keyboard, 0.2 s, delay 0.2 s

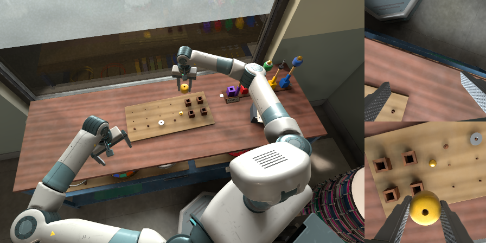R 3 997 783, 0 100 1, -99 0 14, 50. L -313 924 353, 0 100 0, -78 0 -62, 128. Base. Camera 1176, -1 87 49, 100 1 0

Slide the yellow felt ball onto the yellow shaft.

R> d44 r20 w10 x5
